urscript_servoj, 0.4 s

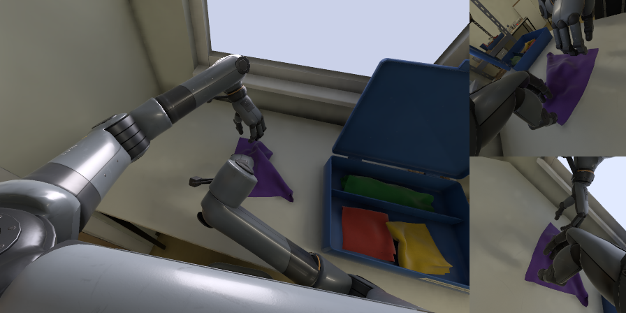R joints 10 8 -63 115 -22 -98 63, 398 57 856, 0 0 -100, 100 -3 0, 32, tips 17 22 123, 26 71 124, 6 71 125, -15 71 121. L joints 55 27 -45 68 92 -89 -81, 580 51 853, 0 0 -100, 52 86 0, 32, tips 17 -23 123, 26 -71 125, 6 -71 125, -15 -71 121. Torso joints 656. Base. Head 10 56. Camera 120 12 1399, 55 10 -83, 17 -99 0
servoj([0.1818, 0.1396, -1.1038, 2.0150, -0.3822, -1.7054, 1.1034]) # right
rq_move(170) # right
set_thumb([0.017, 0.022, 0.123]) # right
set_index([0.026, 0.071, 0.124]) # right
set_middle([0.006, 0.071, 0.125]) # right
set_ring([-0.015, 0.071, 0.121]) # right
servoj([0.9603, 0.4671, -0.7802, 1.1783, 1.6097, -1.5522, -1.4126]) # left
rq_move(170) # left
set_thumb([0.017, -0.023, 0.123]) # left
set_index([0.026, -0.071, 0.125]) # left
set_middle([0.006, -0.071, 0.125]) # left
set_ring([-0.015, -0.071, 0.121]) # left
set_torso([0.656])
set_base([0.000, 0.000, 0.0000])
set_head([0.1730, 0.9781])

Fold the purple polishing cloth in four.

servoj([0.1563, 0.1524, -1.1248, 1.9613, -0.4026, -1.6430, 1.1470]) # right
set_index([0.025, 0.071, 0.124]) # right
set_ring([-0.014, 0.071, 0.121]) # right
servoj([0.9580, 0.4286, -0.7962, 1.0984, 1.5940, -1.5332, -1.4741]) # left
set_base([0.000, 0.000, -0.0002])
